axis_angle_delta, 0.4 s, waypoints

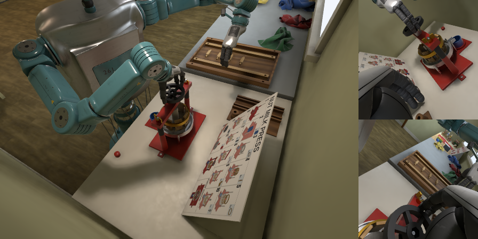R 449 54 1019, 0 0 -100, -31 95 0, 84, tips 15 -3 124, 21 96 126, 4 97 125. L 453 363 997, 0 1 -100, -35 94 0, 39, tips 15 -20 124, 21 -74 125, 4 -74 125. Base. Camera 857 -245 1482, -50 39 -78, 67 74 -6

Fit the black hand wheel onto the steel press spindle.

right position: 0.0 0.0 -1.0; gripper: 6.9; thumb: 0.1 1.7 0.1; index: 0.0 -0.9 0.2; middle: 0.0 -0.7 0.0
left gripper: 3.9; thumb: 0.0 0.0 0.0; middle: 0.0 0.0 0.0
base: 0.0 0.0 0.0
